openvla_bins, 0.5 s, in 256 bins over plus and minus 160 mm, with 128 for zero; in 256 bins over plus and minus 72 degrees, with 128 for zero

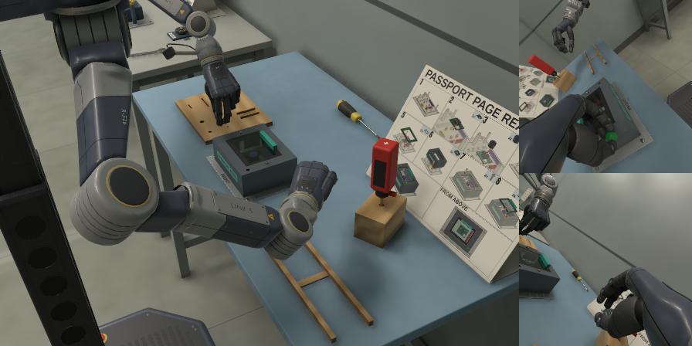R 107 32 1123, 26 22 94, 21 -96 16, 12, tips 15 33 124, 24 60 126, 6 60 125, -10 40 66, -22 39 60. L -102 -142 1441, 5 81 59, -43 -51 74, 10, tips 15 -32 124, 24 -58 125, 6 -55 126, -10 -41 57, -21 -41 52. Base. Camera 845, -6 -81 -59

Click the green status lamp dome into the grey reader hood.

128 128 128 128 128 128 33 128 128 128 128 128 128 128 128 128 128 128 128 128 128 128 167 172 49 128 128 128 0 128 123 126 128 130 127 128 130 127 128 127 127 128 127 127 128 128 128
